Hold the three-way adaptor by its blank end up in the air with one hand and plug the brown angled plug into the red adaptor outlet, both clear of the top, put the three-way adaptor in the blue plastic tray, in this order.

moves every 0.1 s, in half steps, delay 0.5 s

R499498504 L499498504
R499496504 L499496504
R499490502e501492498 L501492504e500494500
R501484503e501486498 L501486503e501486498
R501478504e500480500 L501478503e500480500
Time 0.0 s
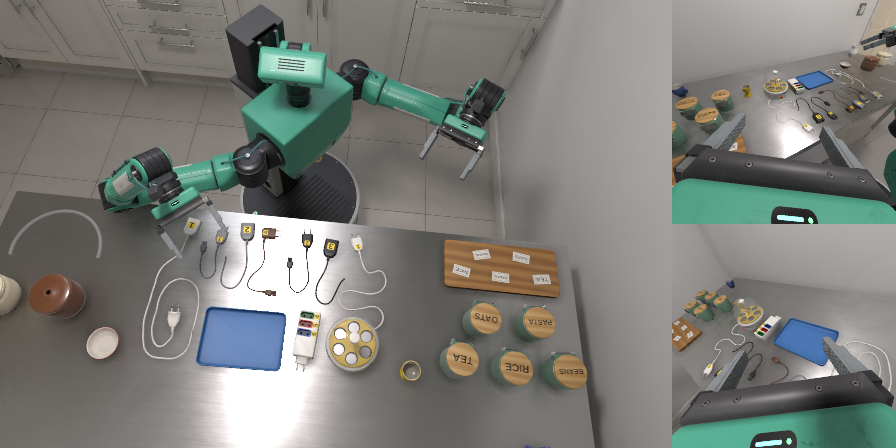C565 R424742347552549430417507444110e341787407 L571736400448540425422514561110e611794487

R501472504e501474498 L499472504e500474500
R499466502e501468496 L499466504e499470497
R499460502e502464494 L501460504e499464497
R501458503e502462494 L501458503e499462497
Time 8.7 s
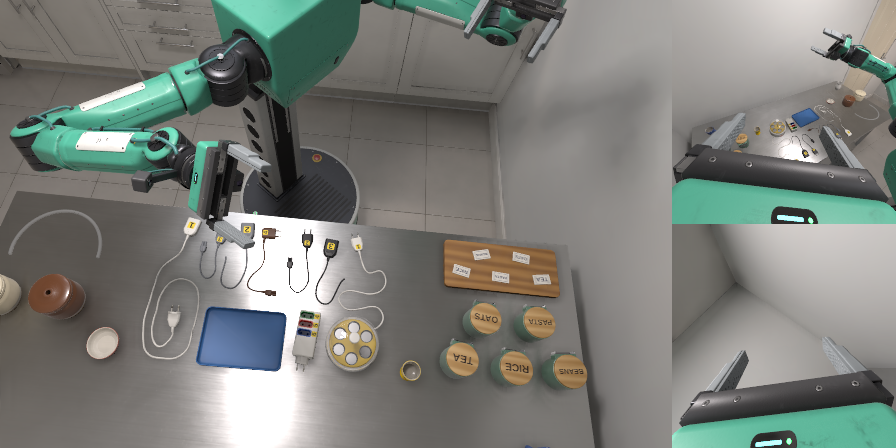C565 R474636320573469440475571434110e351687383 L571636400448540425422514562110e611694487

R553656605530446547500e531506462
R534658600528452553500e533512461
R518660592525458560500e537514458
R503658580521466565500e541514458
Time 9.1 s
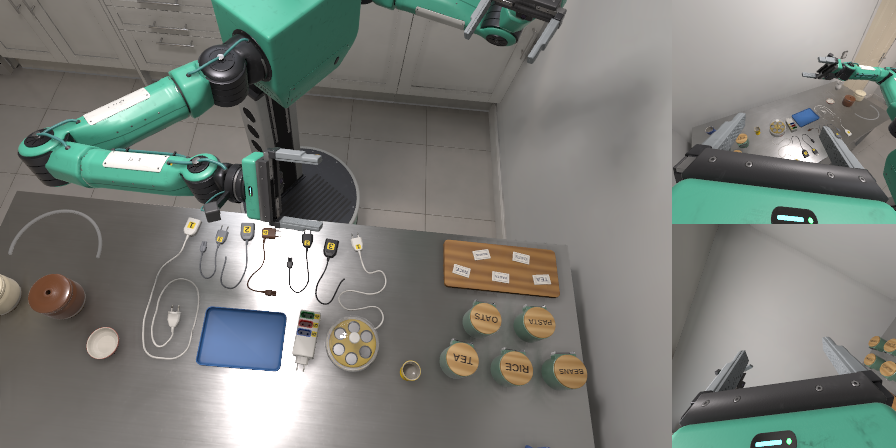C565 R498660340596481480504579439110e356689377 L571636399448540425422514562110e611694487

R492652563515476569500
R483646547508484571500
R475634527500494570500
R468624507492502569500
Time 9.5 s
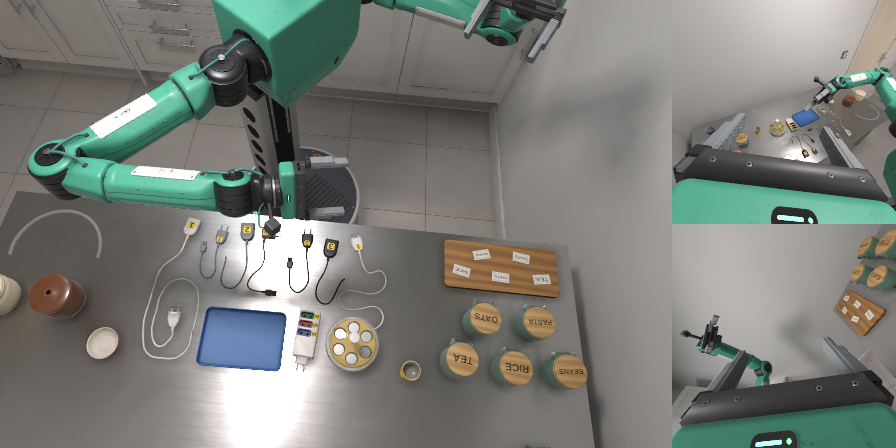C565 R508690359598510514497590456110e362691370 L571636400448540425422514561110e611694487

R464612489487510565500
R462598475482516561500
R464582464475522557500
R466566453469526548500e553492466
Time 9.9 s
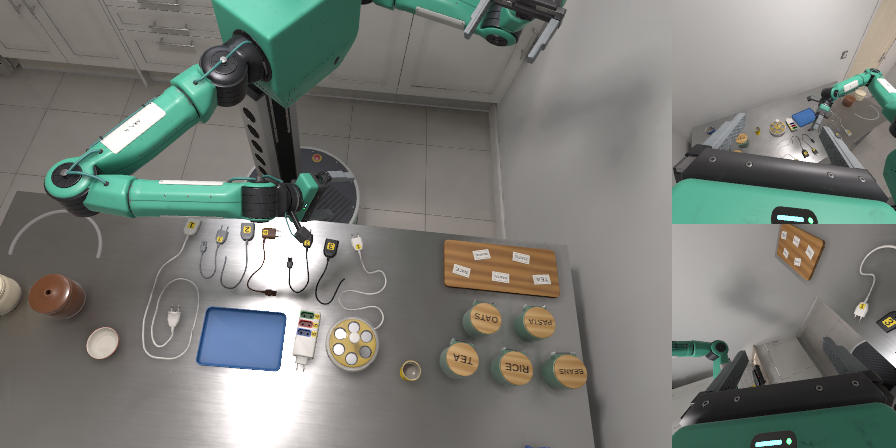C565 R506727374574557536455581463110e370694361 L571636399448540425422514561110e611694487

R468552448465528543500e551484470
R471538440461532537500e553490472
R476526442461532531500e548502475
R482512444460530522500e548502479
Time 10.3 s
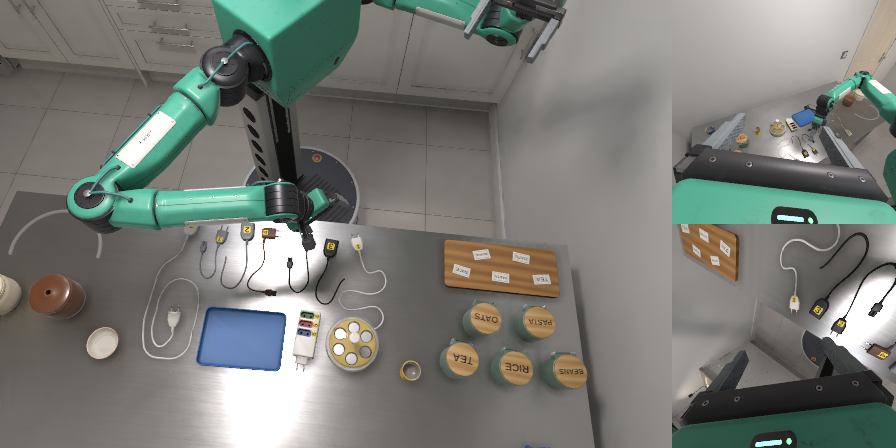C565 R498751370541588523420547462110e380698353 L571636399448540425422514561110e611694487

R487502448460530515500e541500481
R490494452462528512500e540500483
R492490457463526508500e540502485
R497486463466524505500e537500486
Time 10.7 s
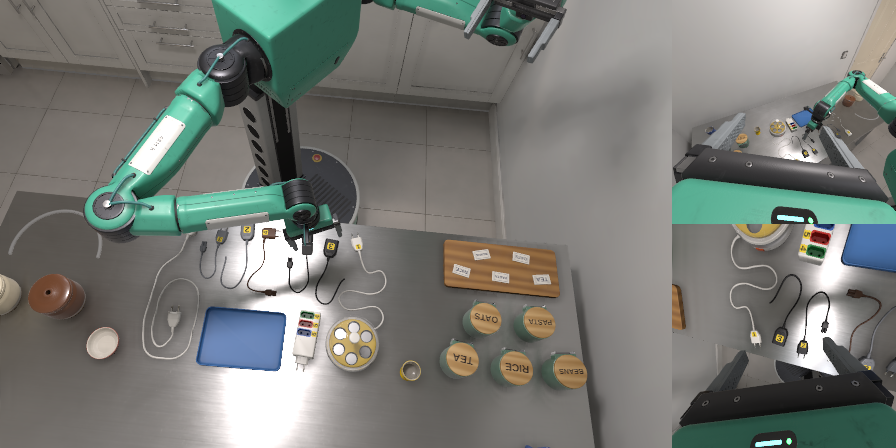C565 R492762357514599492404512474110e390697348 L571636400448540425422514561110e611694487

R498484470470520502500e532500488
R499484474473516499500
R499484480477514498500
R499484485482512498500
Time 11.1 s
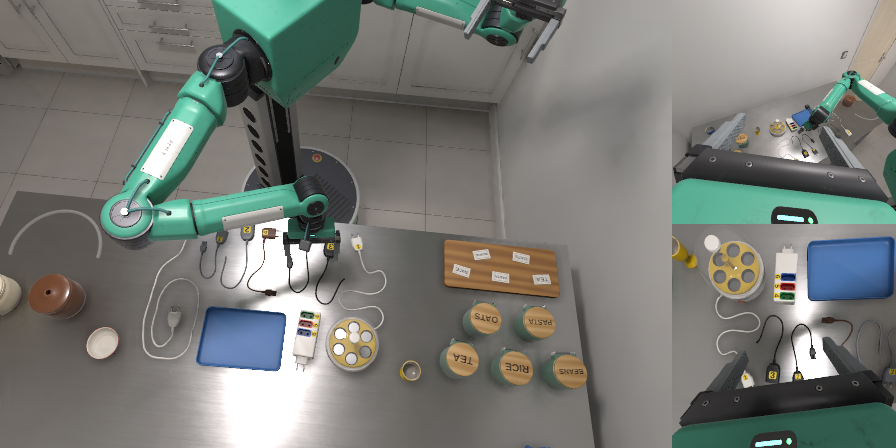C565 R489762345499593462400497495110e399697344 L571636399448540425422514562110e611694487

R500488489485508499500
R500490494490506498500
R501494498494504500500
hold
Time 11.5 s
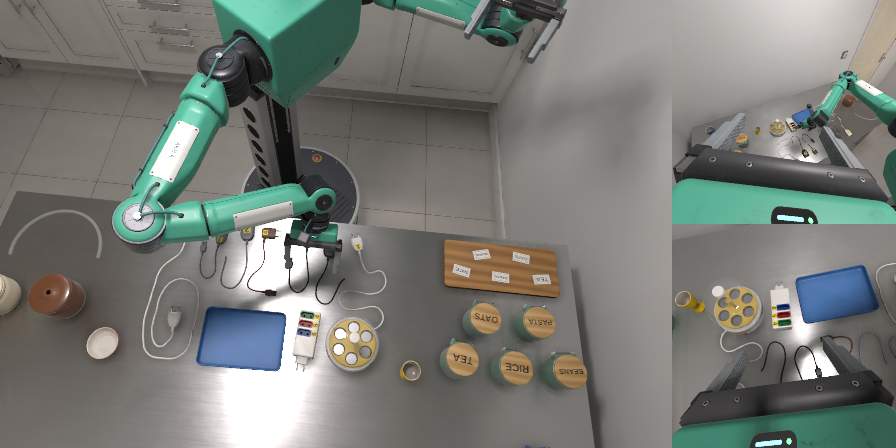C565 R489759338492583444401497510110e404697342 L571636399448540425422514561110e611694487

hold
hold
hold
R499496504
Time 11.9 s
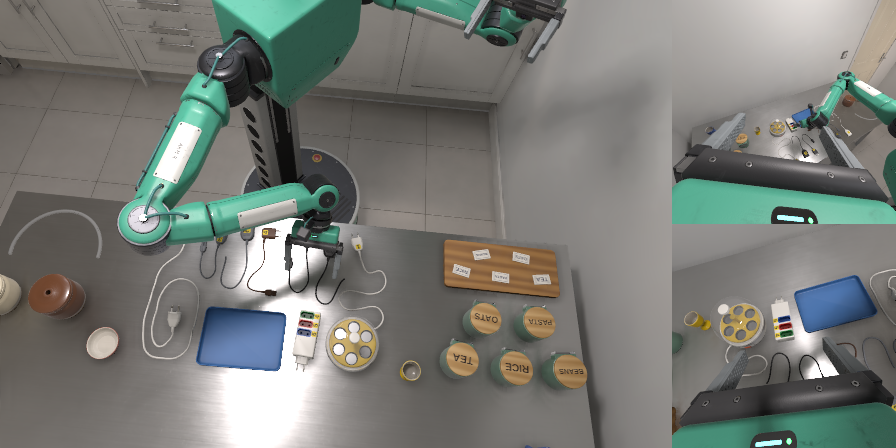C565 R489757335490577437401500516110e407698341 L571636400448540425422514562110e611694487

R498496506
R500496506
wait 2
R498512499500500500462
R499530497
R501552492500498500500e511512498
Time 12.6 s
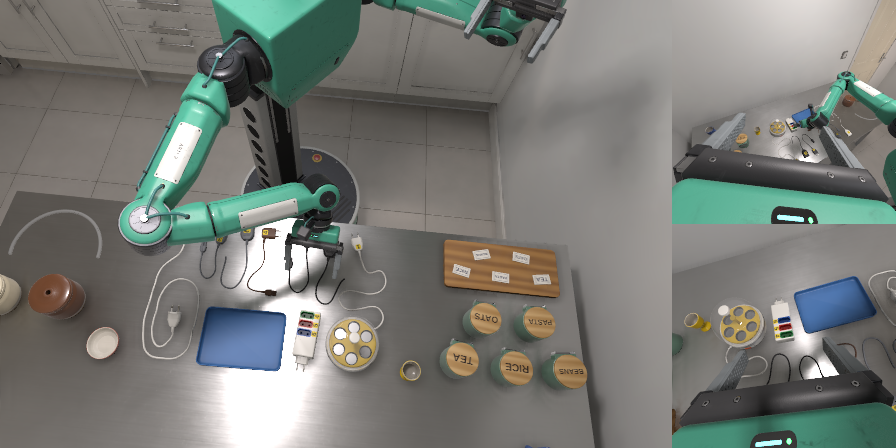C565 R489757336489577437401500517110e407698341 L571636399448540425422514562110e611694487

R502568488e510518497
R500578487e511526498
R500582487e516526497
R500580487498498499500e518528498
